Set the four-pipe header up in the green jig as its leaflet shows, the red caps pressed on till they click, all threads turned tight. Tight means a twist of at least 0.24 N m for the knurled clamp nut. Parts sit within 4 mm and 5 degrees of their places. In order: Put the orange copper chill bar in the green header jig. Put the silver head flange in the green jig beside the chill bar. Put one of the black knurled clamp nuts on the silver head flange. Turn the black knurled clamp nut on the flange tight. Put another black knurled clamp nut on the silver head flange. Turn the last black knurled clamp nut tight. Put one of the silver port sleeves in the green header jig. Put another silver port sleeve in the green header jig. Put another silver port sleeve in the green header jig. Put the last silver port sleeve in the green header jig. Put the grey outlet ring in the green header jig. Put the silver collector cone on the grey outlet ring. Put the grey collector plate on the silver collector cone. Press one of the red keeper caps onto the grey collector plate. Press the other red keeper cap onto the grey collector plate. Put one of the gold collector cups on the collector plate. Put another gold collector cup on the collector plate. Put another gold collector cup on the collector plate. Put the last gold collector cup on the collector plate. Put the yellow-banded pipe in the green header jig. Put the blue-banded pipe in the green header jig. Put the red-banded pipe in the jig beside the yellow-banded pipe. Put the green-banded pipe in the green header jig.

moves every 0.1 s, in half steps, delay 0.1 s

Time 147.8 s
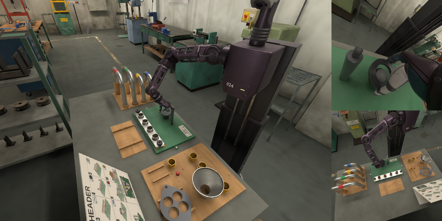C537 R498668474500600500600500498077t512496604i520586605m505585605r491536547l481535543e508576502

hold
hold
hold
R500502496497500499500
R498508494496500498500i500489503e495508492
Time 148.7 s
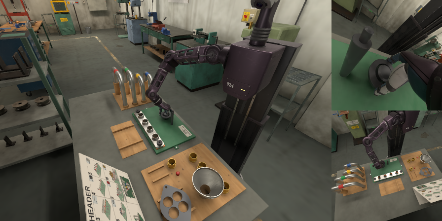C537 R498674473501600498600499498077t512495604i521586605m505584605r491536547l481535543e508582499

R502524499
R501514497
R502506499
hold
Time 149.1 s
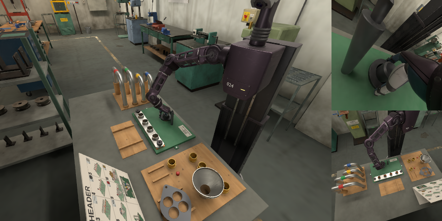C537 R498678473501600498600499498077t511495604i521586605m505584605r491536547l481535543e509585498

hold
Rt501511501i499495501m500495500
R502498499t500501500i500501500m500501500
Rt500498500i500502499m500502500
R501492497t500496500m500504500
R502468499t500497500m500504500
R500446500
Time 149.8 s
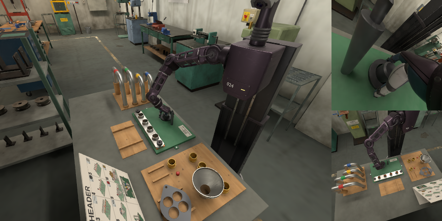C537 R498677473501600498600499498081t511491604i521586605m505587605r491536547l481535543e508583498

R500454500t500498499r500499501l500500501
Rt501499500i500504499
Rr500498505l501498504
Rr500499504l501498505
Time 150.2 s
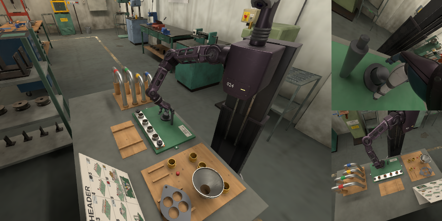C537 R498670473501600498600499498081t512489603i521586605m505589605r491535548l481535543e508579500

Rt501500500i499502499
hold
Rr500498504l500500502
Ri499503499m499500500r500499522l502496510
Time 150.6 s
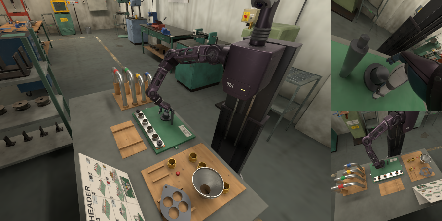C537 R498670473501600498600499498081t513490603i520586605m505589605r491534552l482533548e508579500

Ri498504499m498500500r498518544l500507533
Rr496547546l496534541
Rr498556528l493557526
Rr500540507l493549505
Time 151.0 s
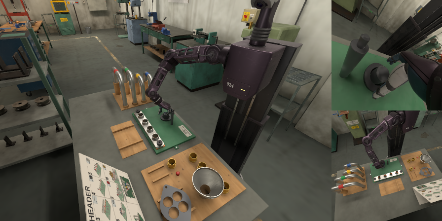C537 R498670473501600498600499498081t513490603i518589604m504589605r489561602l480549589e508579500

Rl498526494
Rr501506498
Rr500503499
hold
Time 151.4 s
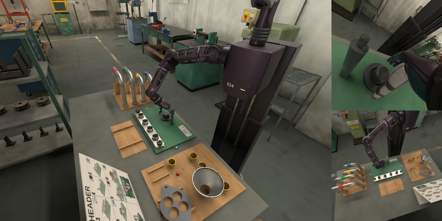C537 R498670473501600498600499498081t513490603i518589604m503589605r490589602l476588586e508579500

hold
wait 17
R510464494499502503500t500507501i500494501m500495500r500495500l500497502
R524430489502504506500t500517501i500485501m500488500r500488500l500491504
R550414492502504506500i500485501m500488500r500488500l500491504
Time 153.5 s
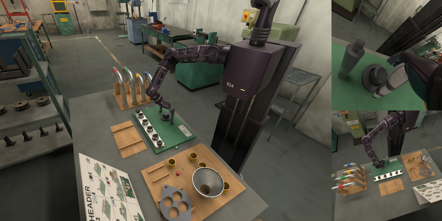C537 R499664472499600498600501497074t513496604i517582605m504584605r490585602l477584588e508572502

R577426499502504506500t500513500i500488500m500488500r500488500l500492504
R599456499502502506500t500511500i500488500m500488500r500488500l500490502
R611486489500504504500t500507500i500496500m500488500r500488500l500491501
R608506465500504504500t500506500i500495500m500495500r500495500
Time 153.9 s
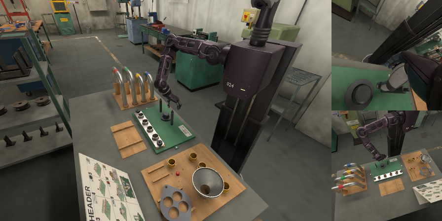C537 R516655472494600499600506495044t513512604i517567605m504569605r490569602l477571592e509556505

R595512437500504504500t500499500i500499500m500498500r500496500l500495500
R577508411502504506500t500504500i500496500
R560502396501504509500t500501500i500498500m500497500
R543496388502506511500t500506500i500497500m500498500
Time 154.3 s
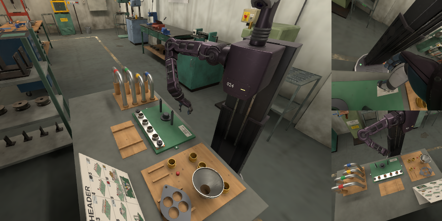C537 R532656457489599500599510492038t513515604i517565605m504566605r490565602l477566592e509567505

R535492383502506511500t500499500i500499500m500499500
R530490382501506509500t500499500m500499500
R528488383501506509500i500501500e493610429
R524488381502506511500e480596404
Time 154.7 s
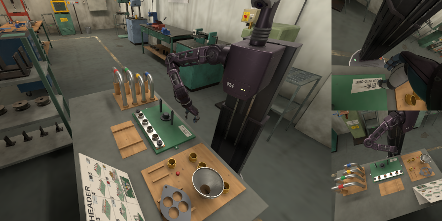C537 R538655435483599502598517488037t513515604i517564605m504564605r490565602l477566592e509590495

R522486382504506510500e470576384
R521488383504506510500e464556371
R521488383502506511500e463534363
R520488381502506511500e463516355
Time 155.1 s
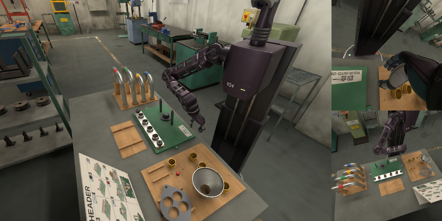C537 R541652412476597505596524485037t513514604i517564605m504564605r490565602l477566592e503602471

R520486381501504509500e468498352
R521486383501504509500e475484352
R523488383502506511500e483468353
R525488382502506511500e494456352
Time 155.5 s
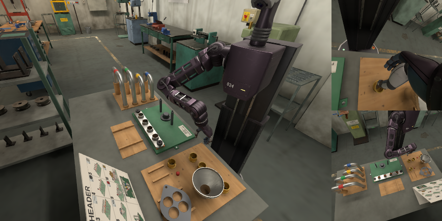C537 R545650389470595507593531482037t513514604i517564605m504564605r490565602l477566592e498600441

R526490384502506511500e504446356
R529492385501506509500e517438362
R530494386501506509500e530434368
R533494384499506510500e546444379
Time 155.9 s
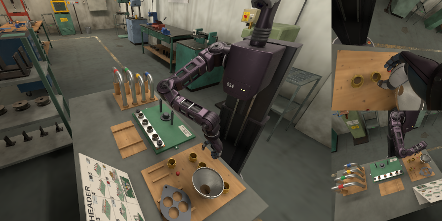C537 R550648367464593510590538479037t513514604i517564605m504564605r490565602l477566592e501588413

R537496387499504510500e562468392
R542496386499504510500e578490406
R543498392501504509500e588506418
R542500402501504509500
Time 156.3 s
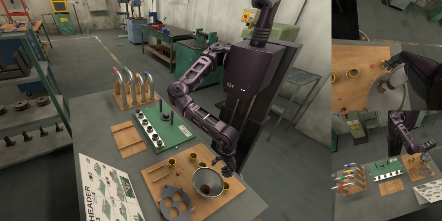C537 R557648345458590512587544477037t513514604i517564605m504564605r490565602l477566592e515584393

R540500418500504507500
R526500451
hold
hold
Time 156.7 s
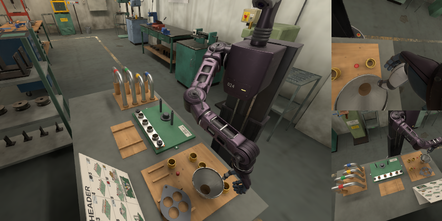C537 R562648333455588514585547475037t513514604i517564605m504564605r490565602l477566592e526585385

R499500503
hold
R497512502
R486534504
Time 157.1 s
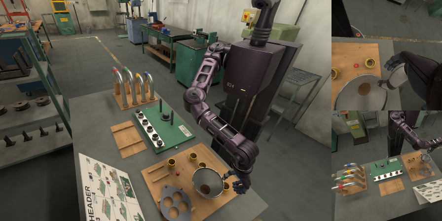C537 R562648333455589513585546475037t513514604i517564605m504564605r490565602l477566592e526585386

R480546506t500505500i500495500m500495500r500495500l500495500
R480540506
R489528505i500494500m500495500r500495500l500495500
R495514503t500504500i500494500m500495500r500495500l500495500
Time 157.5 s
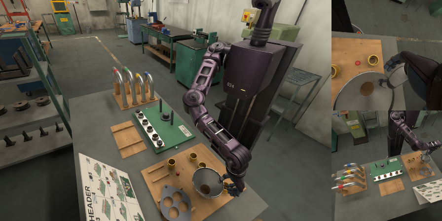C537 R558656334455589513585547475028t513519604i517559605m504559605r490560602l477561592e526589388

Rt500504500i500494500m500495500r500495500l500495500
R501502502t500504500i500494500m500495500r500495500l500495500
Rt500504500i500494500m500495500r500495500l500495500
Rt500504500i500494500m500495500r500495500l501495500
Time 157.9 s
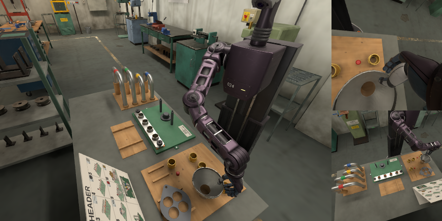C537 R558657335455589513585546475018t513523605i517552606m504553605r490554602l476555592e526590388

Rt500504500i500494500m500495500r500495500l501495500
Rt500505500i500494500m500495500r500495500l500495500
Rt500505500i500494500m500495500r500495500l500495500
Rt500505500i500495500m500495500r500495500l500495500
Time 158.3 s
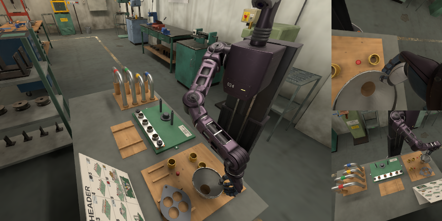C537 R558657335455589513585546475006t513528605i517545606m504547606r490548602l477549592e526590388

Rt500505500i500496499m500495500r500495500l500495500
Rt500505500r500496500
Rt500502499m500499499r500493500l500496500
R500498500t501514494i499491497m500496497l500495500
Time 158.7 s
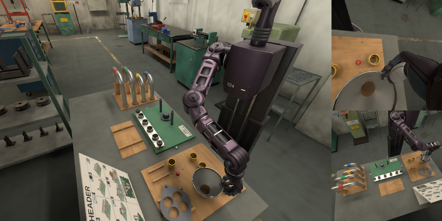C537 R558657335455589513585546475000t513531605i518543606m504545606r489543603l476544592e526590388

Rt503527486i499484493m500492495r501495498
Rt505534479i498480489m501490494r501494497
Rt505532481i499480489r501494497
Ri499479489m501490495r501495498
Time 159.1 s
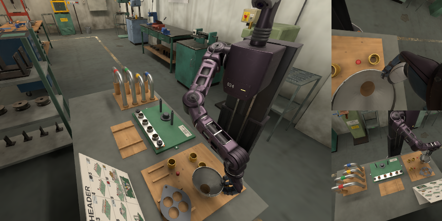C537 R558657334455589513585546475000t513534603i517542605m506543605r489539602l476540592e526589388

R503488501
R503470501
R503452501i498478488m497490494
R501440502
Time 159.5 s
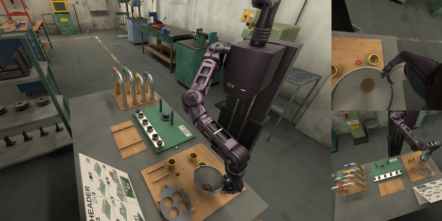C537 R558652334456589513585546475000t515534603i518543606m507543605r490537601l476540592e525587388

R501444502
hold
R503488501
hold
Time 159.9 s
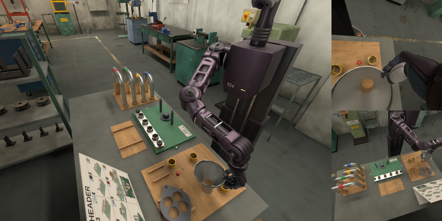C537 R558646335456589513585546475000t515534603i518543606m507543605r490537601l476540592e522584388

R503498501502500503500
hold
hold
R503496501499500503500t502531482m497489494r500499500
